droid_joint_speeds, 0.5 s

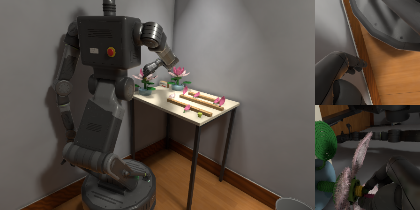R joints 60 4 -52 42 100 -103 -157, 467 28 904, 0 70 -72, -100 7 6, 0, tips 15 35 125, 16 56 126, 7 45 63, -10 42 56, -22 42 51. L joints -24 13 -30 33 -13 -13 43, -154 289 415, -67 10 -73, -74 -3 67, 96, tips 15 12 123, 21 -106 124, 4 -106 125, -13 -107 122, -28 -104 102. Torso joints 352. Base. Camera -910 -615 1256, 87 33 -36, 37 -93 3

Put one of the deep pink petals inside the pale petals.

[0.05, -0.07, -0.03, -0.16, -0.03, -0.06, -0.11, 1.00, 0.000, 0.000, 0.000, 0.000, 0.000, 0.000, 0.000, 0.000, 0.000, 0.000, 0.000, 0.000, 0.000, 0.000, 0.000, 0.00, 0.00, 0.00, 0.00, 0.00, 0.00, 0.00, 0.00, 0.000, 0.000, 0.000, 0.000, 0.000, 0.000, 0.000, 0.000, 0.000, 0.000, 0.000, 0.000, 0.000, 0.000, 0.000, 0.000, 0.000, 0.000, 0.000]
